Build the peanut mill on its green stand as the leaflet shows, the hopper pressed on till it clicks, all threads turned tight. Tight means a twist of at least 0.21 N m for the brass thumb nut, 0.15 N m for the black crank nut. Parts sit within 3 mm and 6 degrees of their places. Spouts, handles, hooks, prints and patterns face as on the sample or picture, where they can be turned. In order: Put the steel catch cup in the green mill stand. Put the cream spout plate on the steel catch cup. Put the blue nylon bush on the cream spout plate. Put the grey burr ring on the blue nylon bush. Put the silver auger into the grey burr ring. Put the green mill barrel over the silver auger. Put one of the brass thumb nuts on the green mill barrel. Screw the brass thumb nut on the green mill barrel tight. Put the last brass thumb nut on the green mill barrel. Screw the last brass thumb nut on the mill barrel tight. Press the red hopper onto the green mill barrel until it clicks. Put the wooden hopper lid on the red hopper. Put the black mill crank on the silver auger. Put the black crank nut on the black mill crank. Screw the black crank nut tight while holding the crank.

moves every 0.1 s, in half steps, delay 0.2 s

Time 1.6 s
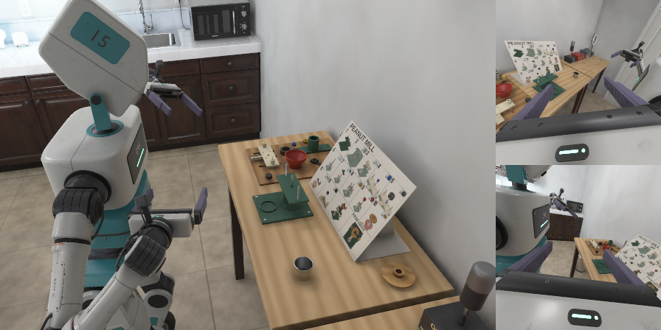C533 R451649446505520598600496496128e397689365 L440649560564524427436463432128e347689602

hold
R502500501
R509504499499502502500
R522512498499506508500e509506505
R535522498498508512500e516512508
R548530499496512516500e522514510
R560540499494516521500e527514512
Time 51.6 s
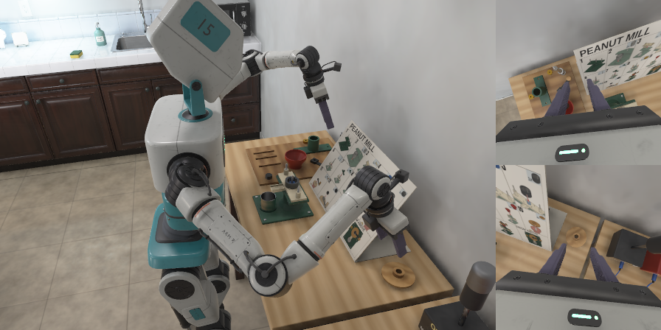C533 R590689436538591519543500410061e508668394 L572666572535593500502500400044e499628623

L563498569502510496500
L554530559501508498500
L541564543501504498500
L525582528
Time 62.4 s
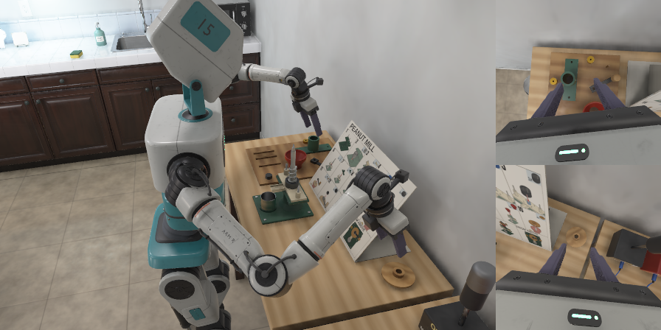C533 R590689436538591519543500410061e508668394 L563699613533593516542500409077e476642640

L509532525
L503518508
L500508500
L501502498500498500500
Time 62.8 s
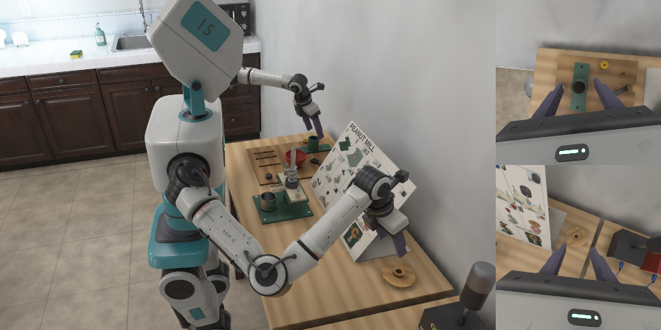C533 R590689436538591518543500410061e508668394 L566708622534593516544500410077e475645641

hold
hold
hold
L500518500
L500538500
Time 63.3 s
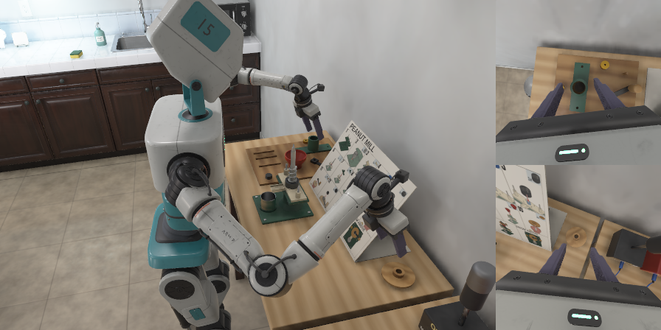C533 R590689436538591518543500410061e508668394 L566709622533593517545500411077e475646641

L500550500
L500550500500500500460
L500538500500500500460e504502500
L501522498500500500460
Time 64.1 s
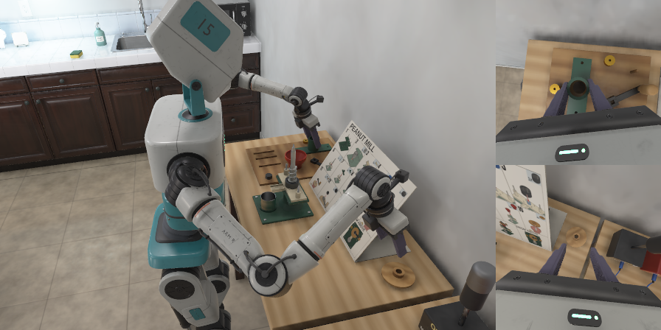C533 R590689436538591519543500410061e508668394 L566721622533593517545500411047e476648641

L500500500500500500490
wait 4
L500480500500504500500
L499456497500510500500
L500424489501520498500
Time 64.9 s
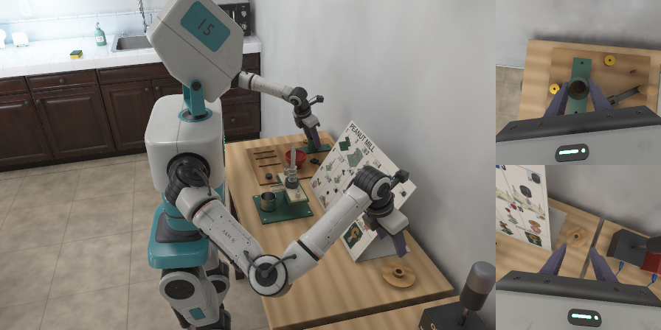C533 R590689436538591518543500410061e508668394 L566721622533593517545500411047e476648641

L495404476501532498500
L489398459500540500500
L483404446500542500500
L479416431500542500500
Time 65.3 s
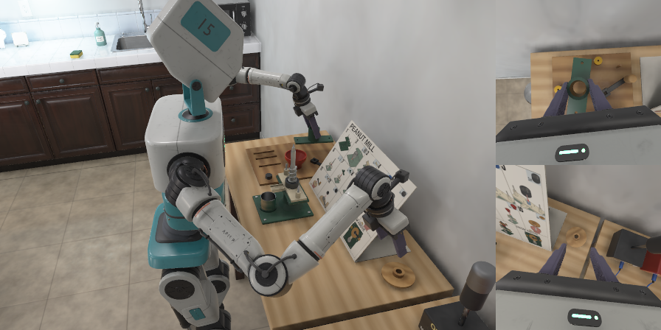C533 R590689436538591518543500410061e508668394 L565705618536593510528500404047e473645642

L475424419500542500500
L473434411500542500500
L471442406500540500500e516476492
L468446403498538499500e520472489
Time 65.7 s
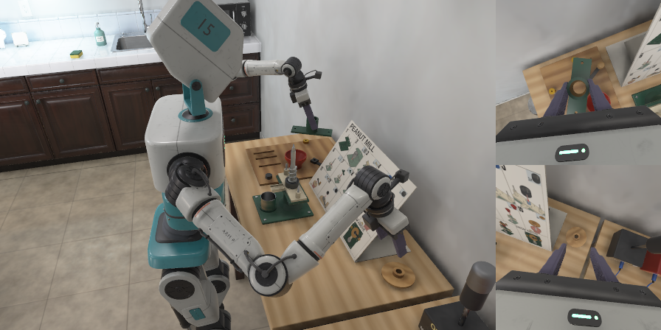C533 R590689436538591518543500410061e508668394 L560687603537593499496500400047e472641642

L468446403498538499500
L468446405500538500500
L468446405500538500500
L466446404498538499500
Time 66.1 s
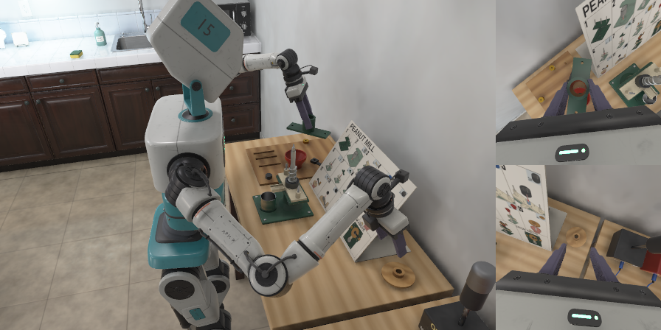C533 R590689436538591518543500410061e508668394 L553676582535593488467500406047e476636640

L466448404498538499500
L468446405500538500500
L467446407500538500500e542458461
L467446407498538499500
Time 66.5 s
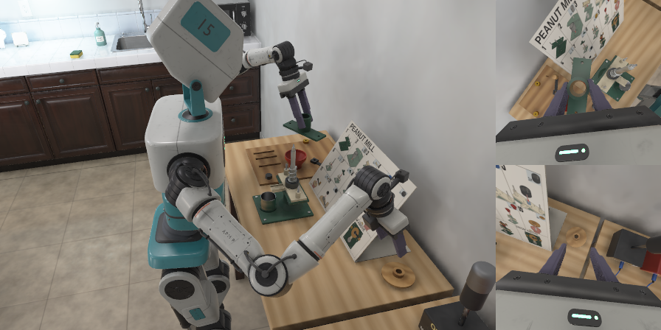C533 R590689436538591518543500410061e508668394 L546664561530593478441500419047e485630634

L465450406498540499500
L466460408500544500500
L469474416500542500500
L476498436498526499500
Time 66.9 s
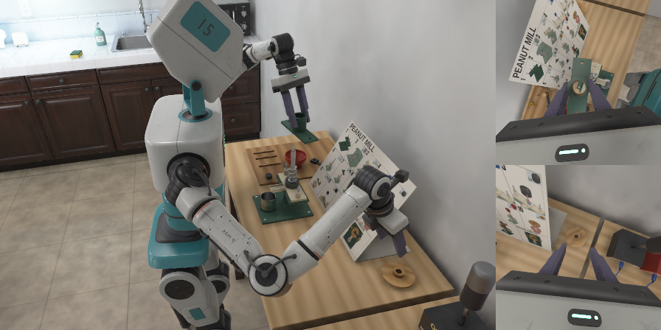C533 R590689436538591518543500410061e508668394 L538654540522593470420500440047e494622625

L483522456
L491546479
L498562495
L501570503
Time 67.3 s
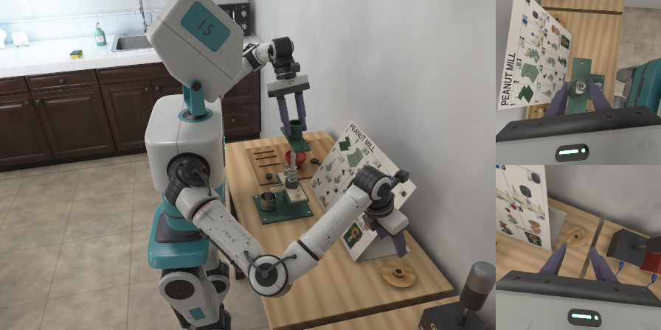C533 R590689436538591518543500410061e508668394 L534655528518593467411500454047e501620617

L499572502e499528513
L497570501e498524510
L499564502
L500548500
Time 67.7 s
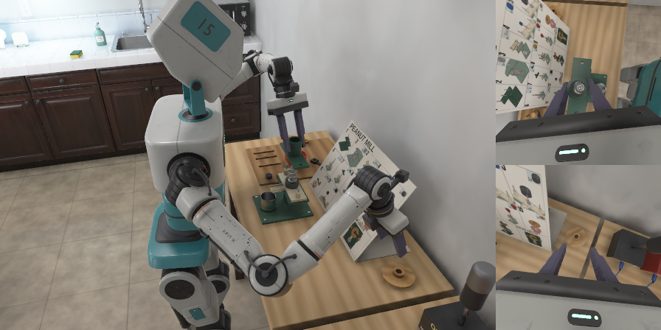C533 R590689436538591519543500410061e508668394 L534671528518593467411500454047e502627620

L500530500
L499512502
L497502501
hold
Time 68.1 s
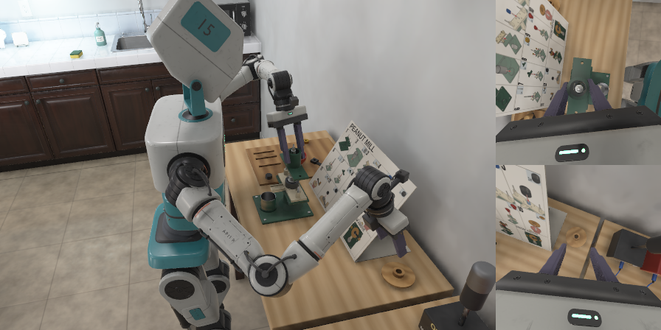C533 R590689436538591519543500410061e508668394 L534681528517593467411500454047e502632621

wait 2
L500498500
L498502499502502501500
L497506497
L497506497
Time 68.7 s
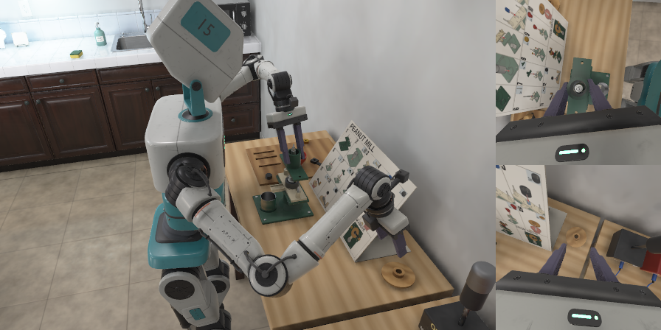C533 R590689436538591518543500410061e508668394 L534681528517593467411500454047e502632621

L498508499
L499508502
L499508502
L500508500
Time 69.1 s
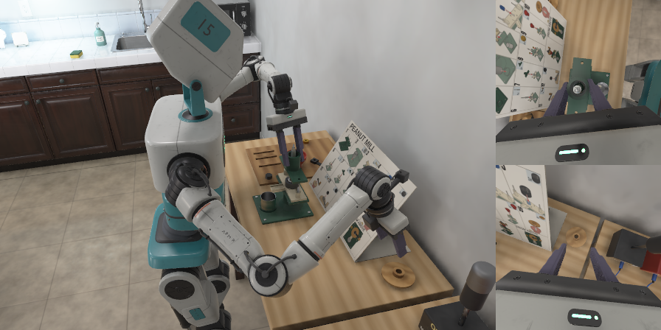C533 R590689436538591519543500410061e508668394 L533684527517593467411500455047e503633621

L500510500
L500510500
L500508500
L500508500
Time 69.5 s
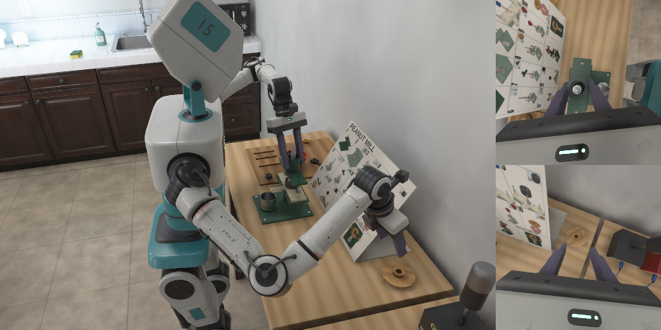C533 R590689436538591519543500410061e508668394 L533686527517593467411500455047e503634621

L498508499
L497508501
L499508502
L500508500
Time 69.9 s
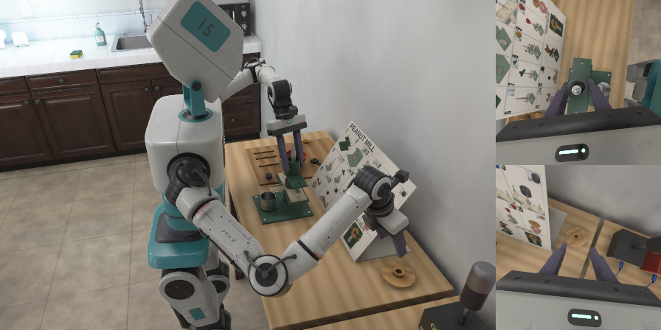C533 R590689436538591519543500410061e508668394 L533689527517593467411500455047e503635621

L500508500
L499508502
L499508502
L497508501
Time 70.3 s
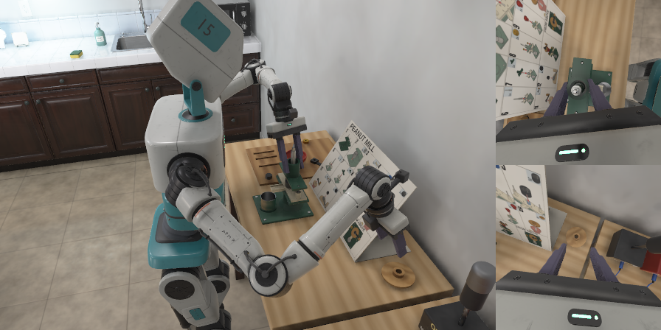C533 R590689436538591519543500410061e508668394 L533691527517593467411500455047e503636622

L497510501
L499510502
L499508502
L499508502
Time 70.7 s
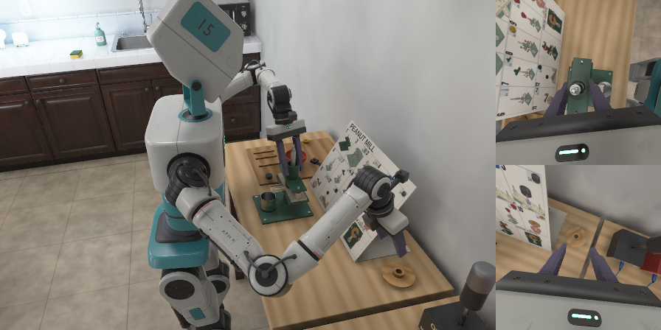C533 R590689436538591519543500410061e508668394 L533693528517593467411500455047e503637622

L500506500
hold
hold
L498502499500500500516
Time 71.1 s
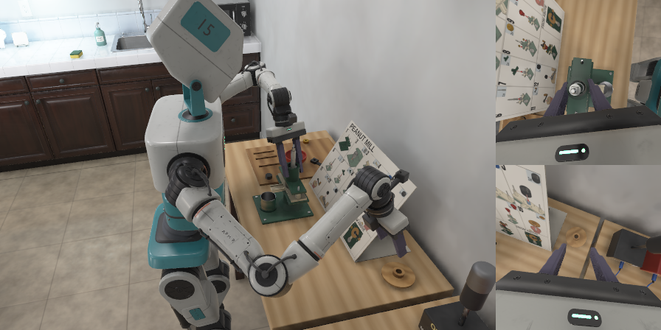C533 R590689436538591519543500410061e508668394 L533695528517593467411500455047e503639622

hold
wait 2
L500500500
hold
L499488502
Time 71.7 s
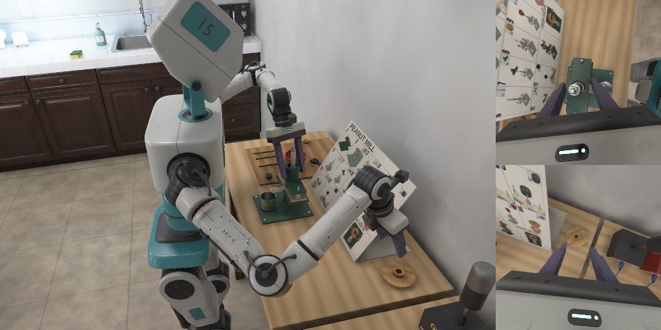C533 R590689436538591519543500410061e508668394 L533695528517593467411500455063e503639622

L499468502502504501500
L500442500504514500500
L500416500505528498500e504458484
L502402505509540495500e502452484
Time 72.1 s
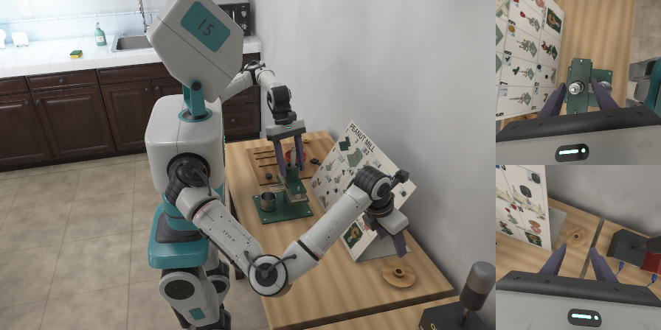C533 R590689436538591518543500410061e508668394 L533692528516593467410500456063e502637622

L505398513510546496500
L515412526510550496489
L526436541510550496500
L539468559511550494500
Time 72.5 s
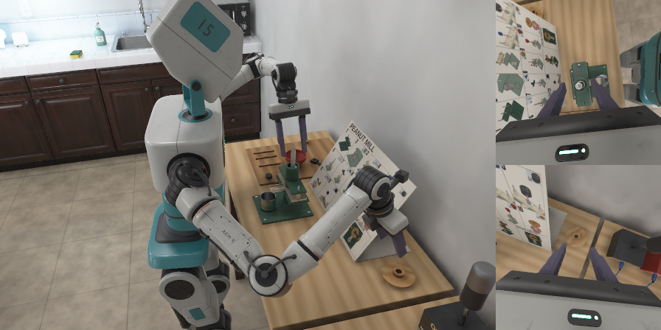C533 R590689436538591518543500410061e508668394 L533672529510595469402505481063e503628619

L552498575511552494500
L559522584511550494500
L560536587511544494500
L560542587511542494500
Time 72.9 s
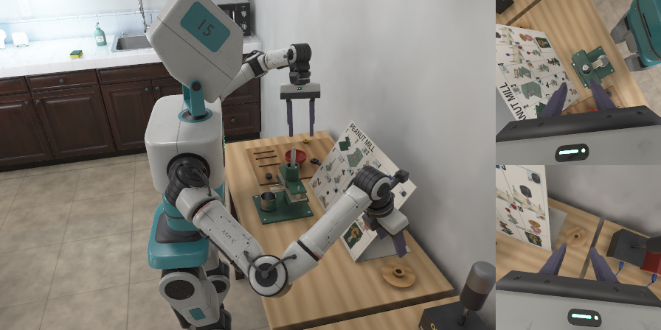C533 R590689436538591519543500410061e508668394 L541664541503596474402508520052e504628618

L560546585511540494500
L560546585510540496500e501514503
L560546585510540496500
L560544585511542494500
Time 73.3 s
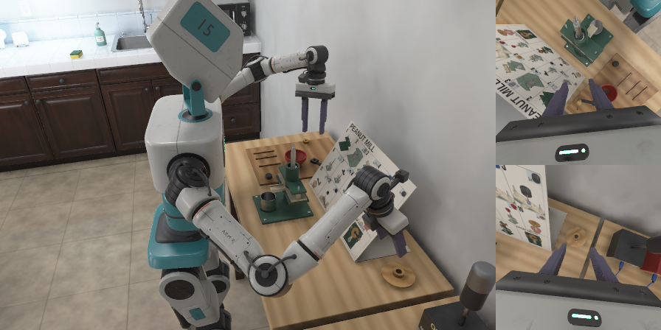C533 R590689436538591519543500410061e508668394 L554672560499598480415509551052e504634620

L560546585511542494500
L561546583511540494500
L561546583509540493500
L562548581509542493500
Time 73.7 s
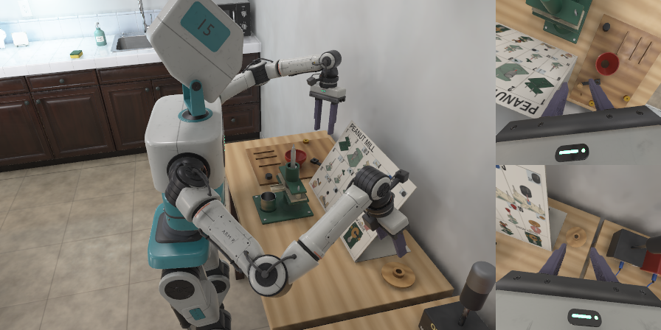C533 R590689436538591518543500410061e508668394 L569683581496599489437506578052e506638618

L560556581512546492500
L555566572512542492500
L548578563509532495500
L539584548506522496500
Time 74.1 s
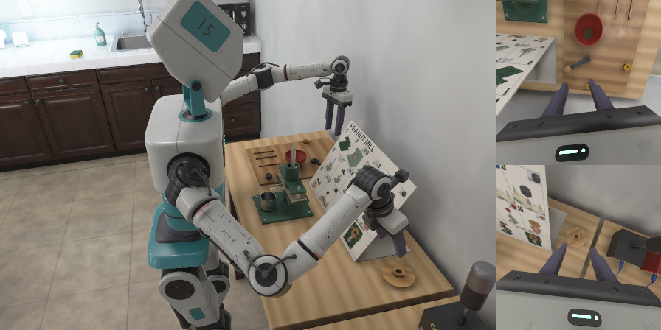C533 R590689436538591518543500410061e508668394 L580693597498600495462504592052e509640615

L527586530
L516572515
L507546505
L504524500
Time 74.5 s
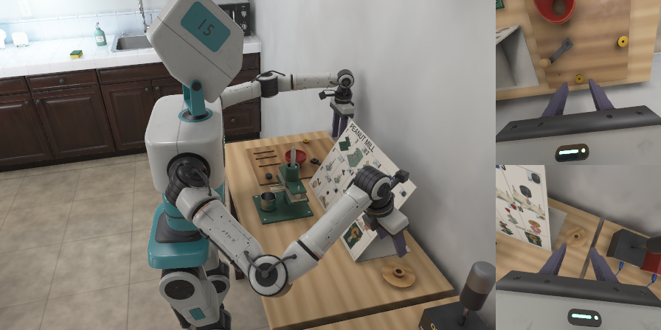C533 R590689436538591518543500410061e508668394 L588710607499600499478501598052e513647610

hold
hold
hold
hold
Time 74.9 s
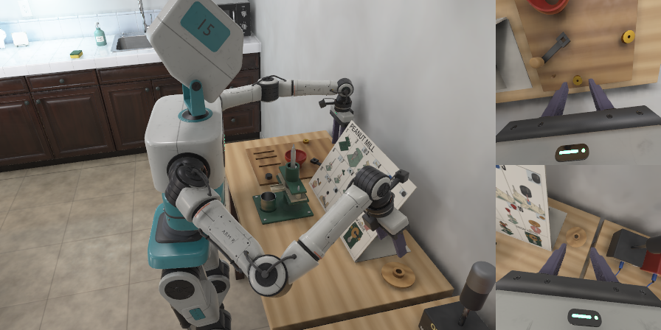C533 R590689436538591518543500410061e508668394 L588717608500600500478500598052e514650609

hold
L499514497
L497528497
L496536498
L498536499500500500460
